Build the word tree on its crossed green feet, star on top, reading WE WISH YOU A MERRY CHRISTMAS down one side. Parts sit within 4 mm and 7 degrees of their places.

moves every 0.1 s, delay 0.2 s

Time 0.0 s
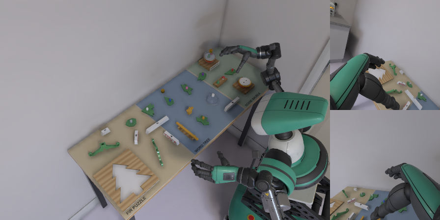C552 R577724508427552456435465567096t515488623i521606624m504606625r487607622l472604602e654783545 L537734380457543579590513542096t515512623i521394624m504394625r487393622l472396602e612780304

hold
R501496499e504496500 L501497499e503496500
R503489498e512487500 L503490498e510488498
R505481498501500501500e519477498 L504482498501500501500e515477496
R505475498e523471496 L504476498e516468495
R503471498e521467495 L503472498e514463494
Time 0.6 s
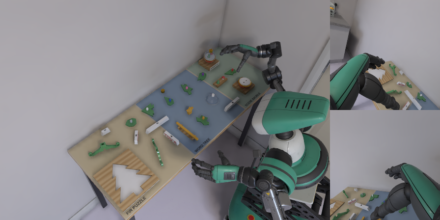C552 R577720507427552456435465567096t515488623i521606624m504606625r487607622l472604602e658778544 L538730380457543580590513542096t515512623i521394624m504394625r487393622l472396602e615775303

R500471500500500500500e517467495 L501471499e510461495
R499475501e513472495 L499475500e508466495
R499480501e512476495 L499479501e507470495
R500481500e512477495 L500480501e508471495
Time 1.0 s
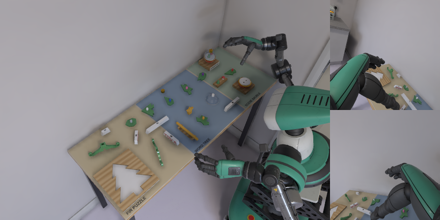C552 R578707506426552456435464567096t515488623i521606624m504606625r487607622l472604602e665764542 L539718379457542580590513541096t515512623i521394624m504394625r487393622l472396602e620759301

R500480500e512476495 L500480500e507470495
R500479501e512475495 L499480500e507469495
R499480501e511475495 L499479501e507468495
R498481501e510476495 L499480501e506469496
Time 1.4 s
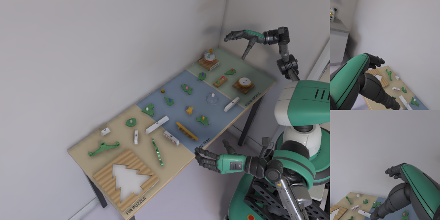C552 R578699507426551456435464567096t515488623i521606624m504606625r487607622l472604602e670753540 L538709379457542580590513541096t515512623i521394624m504394625r487393622l472396602e623746299

R498482501e509477495 L499482501e505470496
R498484501499500499500e511477495 L498484501e507469496
R498488501e513480496 L498488501499500500500e508470496
R498496502e509488498 L498495501e507480498
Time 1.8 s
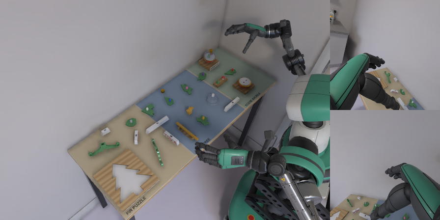C552 R577691507427552456435464567096t515488623i521606624m504606625r487607622l472604602e674743538 L538701380457542580590513541096t515512623i521394624m504394625r487393622l472396602e625733297

R498501502 L498500501500500499500e503492500
hold
hold
hold
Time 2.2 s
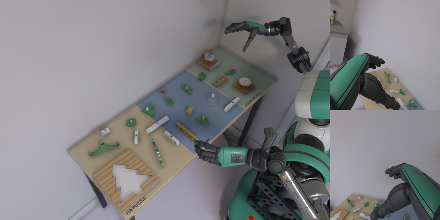C552 R576691508427552456435465567096t515488623i521606624m504606625r487607622l472604602e677741538 L537701380458543580590512541096t515512623i521394624m504394625r487393622l472396602e627728296

hold
hold
Li501500500r500511501l500502501
Li502500500m501500500r500542494l502524507
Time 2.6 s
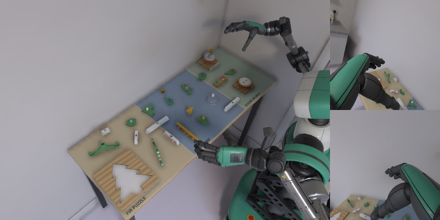C552 R577690508427552456435465567096t515488623i521606624m504606625r487607622l472604602e677741538 L537700380458543580590512541096t515512623i521394624m504394625r487393622l472396602e627728296

Li502500500m502500500r502563467l506554496
Lr503549448l507560468
Lr502522458l505537455
Ll501510466
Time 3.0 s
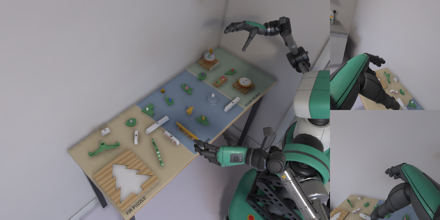C552 R577690508427552456435465567096t515488623i521606624m504606625r487607622l472604602e677741538 L537700380458543580590512541096t515512623i523395624m506394625r489457589l477452596e627728296

Lr500500496l500500486
Li500502501r500499495l500499494
L497506503499500499500t500494501i500509501m500506500
L491517508497500498500t500489501i500514501m500512500
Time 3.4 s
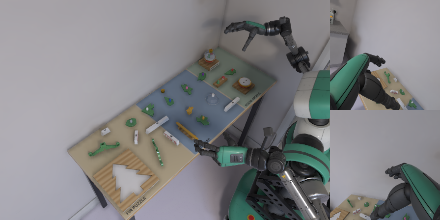C552 R577690508427552456435465567096t515488623i521606624m504606625r487607622l472604602e677741538 L537700380458543580590512541096t515512623i523395624m506394625r490460569l478462562e627728296

L483530514496501497500t500488501i501512500m500512500
L477540518495501496500t500487500i501510500m500512500
L475545520495501496500t500488500i500511500m500512500
L475546520495501496500t500487500i500511500m500512500
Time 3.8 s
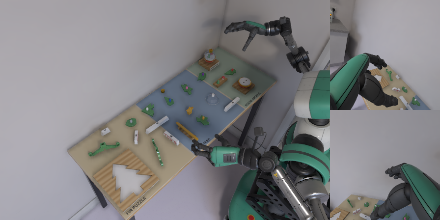C552 R577690508427552456435465567096t515488623i521606624m504606625r487607622l472604602e677741538 L531712385460549578591511540074t515498624i524411626m506408625r490460566l478461560e622725297

L475546519496501496500t500488500i500511500m500512500
L475546519496500496500t500489500i500510500m500512500
L475546519496500496500t500491500i500506500m500505500
L476546520495500497500t500498500i500504500m500505500
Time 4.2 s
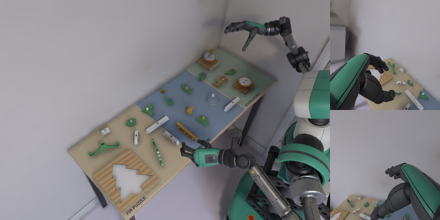C552 R577690508427552456435465567096t515488623i521606624m504606625r487607622l472604602e677741538 L520732394465556575592508538044t515483624i524425626m506424625r490460566l478461560e609724299

L476546520495500497500t500497500
L476546519496501496500i500503499m500503499r500500499l500500499
L475546519496501496500t501490498i499505498m500505498r500500497l501500498
L475547519495500497500t500499500i500499500m501500500r501500500l501500500
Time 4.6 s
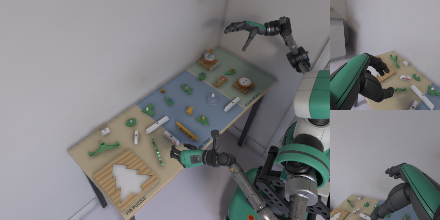C552 R577690508427552456435465567096t515488623i521606624m504606625r487607622l472604602e677741538 L510752402469563571593505536034t515478624i524429625m506428625r490460566l478461560e593730304

L476547519495500497500r500500501
L477547518496500497500m500498501l500500501
L477546518496501497500
L477547518495501497500t500501500
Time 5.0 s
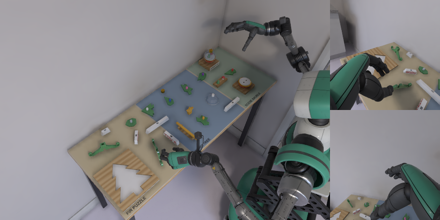C552 R577690508427552456435465567096t515488623i521606624m504606625r487607622l472604602e677741538 L500772410473569567594503535033t515477624i524429625m507429625r490460566l479461559e580741312

L481541515495500497500
L487533510496500498500e487515517
L492519505498500499500
L497506501
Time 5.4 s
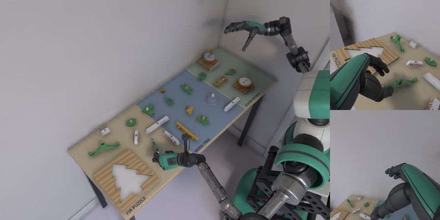C552 R576690508427552456435465567096t515488623i521606624m504606625r487607622l472604602e677741538 L492791416477574563594500534034t515477624i524429625m506429625r490460566l479461560e572752321

L500500500
hold
L500499500
hold
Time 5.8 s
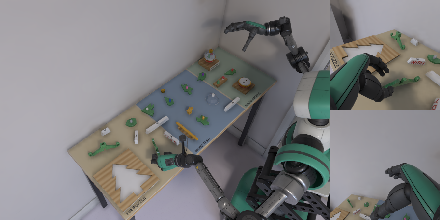C552 R577690508427552456435465567096t515488623i521606624m504606625r487607622l472604602e676741538 L491793416477575563594500534034t515477624i524429625m506429625r490460566l479461560e571752322

hold
L500498499
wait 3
L499504503t500497500i500503500m500503500
L498508505t500495500i500505500m500505500
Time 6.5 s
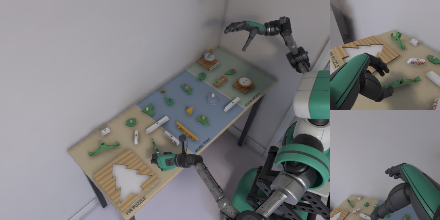C552 R577690508427552456435465567096t515488623i521606624m504606625r487607622l472604602e676741538 L491792416477575563594500534034t515477624i524429625m506429625r490460566l479461560e571752322

L497513507500501499500i500505500
L497515508t500496500i500505500m500505500
L497516510t500496500i500505500m500505500
L497514509t500496500i500505500m500505500
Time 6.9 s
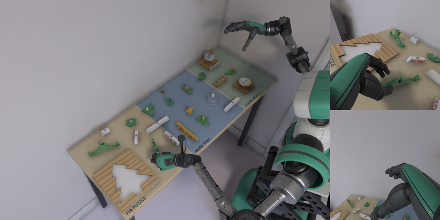C552 R577690508427552456435465567096t515488623i521606624m504606625r487607622l472604602e676741538 L490797419479575563594500533023t515472624i524434625m506434625r490460566l479461560e570755325

L498510507t500496500i500505500m500505500
L499506504t500496500i500505500m500505500
Lt500496500i500505500m500505500
Lt500496500i500506500m500505500
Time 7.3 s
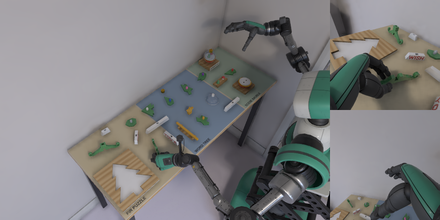C552 R577690508427552456435465567096t515488623i521606624m504606625r487607622l472604602e676741538 L489802422479575563594499533012t515468624i524441626m506441625r490460566l479461560e568758328

Lt500496500i500506500m500505500
Lt500496499i499502499m500502499
L500500500t501488496i498505497m500504497r500500498l500500498
L500499500t502480492i498508496m500507495r500500497
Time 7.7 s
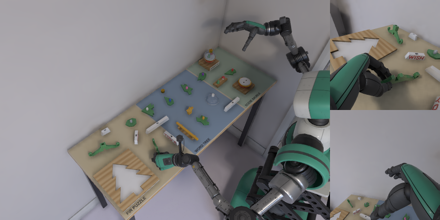C552 R577690508427552456435465567096t515488623i521606624m504606625r487607622l472604602e676741538 L489802422478575563594500533007t515467625i524445626m506444626r490460566l479461560e568758328

L500494500t502478491i498510496m499509495r500500497l501500497
L500488500500501500500t502479492i498511496m499510495r500500497
L499483500500507500500r500500497l501499497
L499480500500513500500r500500497
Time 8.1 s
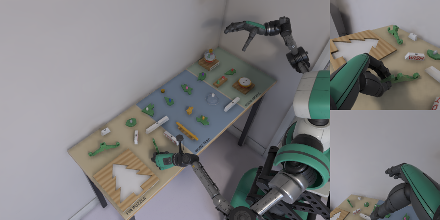C552 R577690508427552456435465567096t515488623i521606624m504606625r487607622l472604602e676741538 L489800422479575563595500532005t515464624i524444625m506444625r490460563l479461557e568757328

L498483499500517500500r500500497l500500498
L498488499500518500500r500499497l500500498
L497493499500518500500
L497495500500518501500
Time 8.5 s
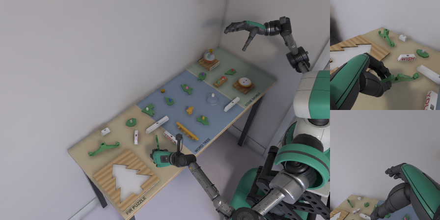C552 R577690508427552456435465567096t515488623i521606624m504606625r487607622l472604602e676741538 L489793422494575566599499511005t515464624i524445625m506444625r490460559l479460554e569753325

L497497500501518501500r500499498l500499498
L498499500500518500500
L498501500500519500500
L498503501500519500500r499499499l500499499e493504512
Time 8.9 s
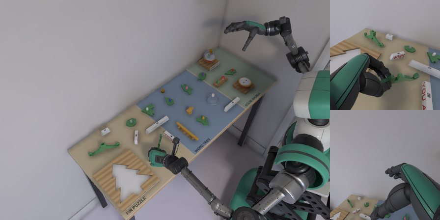C552 R577690508427552456435465567096t515488623i521606624m504606625r487607622l472604602e676741538 L488792422511575566599499485005t515464624i524445625m506444625r490459557l478459551e568753326

L498506501500519500500
L498507501500518501500
L499511501500515500500
L500511501500510500500
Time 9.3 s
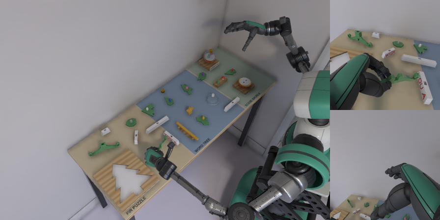C552 R577690508427552456435465567096t515488623i521606624m504606625r487607622l472604602e677741538 L488795422528575560591499458005t515464624i524445625m506444625r490458556l478458551e565756333

L500507500500505500500
L500502500500502501500
hold
L501499500
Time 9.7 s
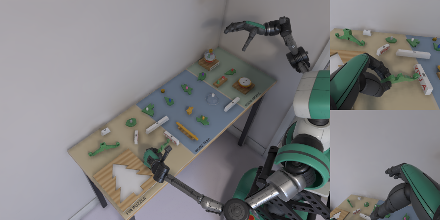C552 R577690508427552456435465567096t515488623i521606624m504606625r487607622l472604602e677741538 L488798423534574558586500449005t515464624i524445625m506444625r490458556l478458551e563758336

hold
L500500499
L500502499501499499500
L500505500
L500507500501499499500
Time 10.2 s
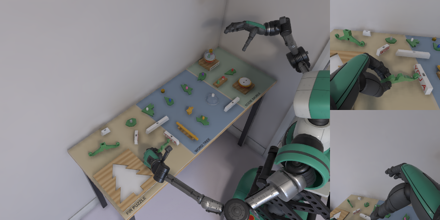C552 R577690508427552456435465567096t515488623i521606624m504606625r487607622l472604602e677741538 L488798423534574558586500449005t515464624i524445625m506444625r490458556l478458551e563758336

L500507500501499500500
L501506500501499500500
L501506500
L500504499501500500500
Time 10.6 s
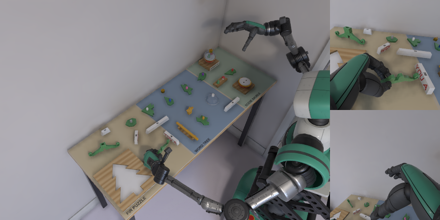C552 R577690508427552456435465567096t515488623i521606624m504606625r487607622l472604602e677741538 L488801423533573559587500451005t515464624i524445625m506444625r490458556l478458551e564760336

L500503500
hold
hold
hold
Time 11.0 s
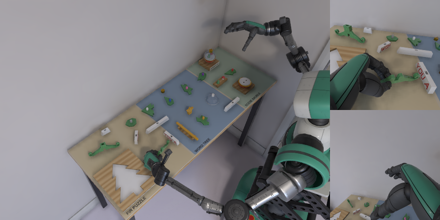C552 R577690508427552456435465567096t515488623i521606624m504606625r487607622l472604602e677741538 L488802423533573560587501451005t515464624i524445625m506444625r490458556l478458551e564761336

Lt501490497i499506498m500505498
L500500500500500499500t499500500i500501500m500501500
Lt500501500i500499500m500499500
L500500500501500499500t500501500i500498500m500498500
Lt500501500i500497500m500498500
L500499499t500502500i500497500m500497500
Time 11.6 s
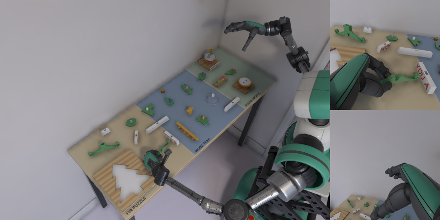C552 R577690508427552456435465567096t515488623i521606624m504606625r487607622l472604602e677741538 L488802423534572560587500451008t515466624i524443626m507443625r490458556l478458551e564761337

L498495496t500508500i500491500m500492500r500500503l500501503
L496490491499500501500t500511500i499488500m500488500r500501504
L492480484r500502507l501502506
L491472477499499501500l501501504
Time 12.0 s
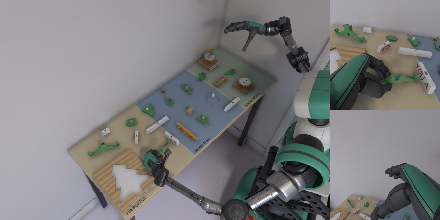C552 R577690508427552456435465567096t515488623i521606624m504606625r487607622l472604602e677741538 L488801422534572561587500451020t515471624i524437626m507437625r490458558l478459552e564760336

L499468468498499501500r500500504l500500503
L509467462497500501500r500500502l500500502
L517467460497500501500r500500502
L523470460497500501500r500500502l501500501
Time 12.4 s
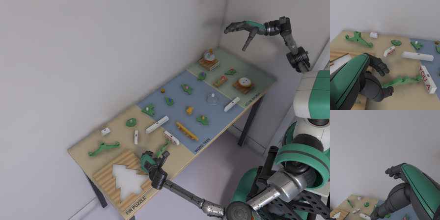C552 R576690508427552456435465567096t515488623i521606624m504606625r487607622l472604602e676741538 L486790410532574559588500452034t515478624i523429626m507429625r490460564l478460557e567754328

L526472460496500502500l501500501
L526473462496501501500
L521478469497501501500
R500500500 L516485478497501501500
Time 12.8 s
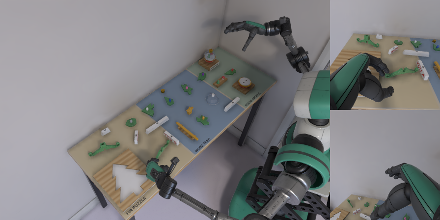C552 R577690508427552456435465567096t515488623i521606624m504606625r487607622l472604602e677741538 L495778393530578555588500453034t515478624i523429626m507429625r490460566l479460559e578743314

L509492488
hold
hold
hold
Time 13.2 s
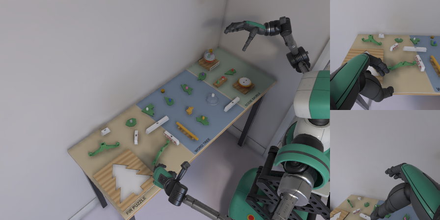C552 R577690508427552456435465567096t515488623i521606624m504606625r487607622l472604602e677741538 L501772385529580552588499452034t515478624i523429626m507429625r490460566l479460559e583738310

hold
B500503498
B501509494
B501516489
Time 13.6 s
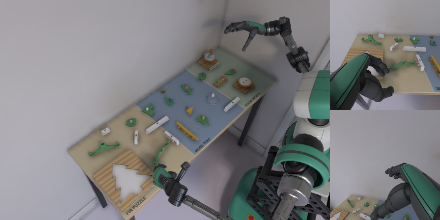C552 R577690508427552456435465567096t515488623i521606624m504606625r487607622l472604602e676741537 L501772385530580552587499452034t515478624i523429626m507429625r490460566l479460559e582738310

B502523485
B502529481
B503535477
B504541473
